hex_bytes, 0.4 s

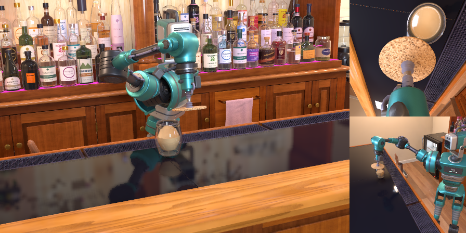R 32 328 1313, 6 98 -19, -66 18 73, 0. Camera 466, -1 26 97, 100 3 0

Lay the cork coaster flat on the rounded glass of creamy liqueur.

9FD9B489460D70C7F9FFF
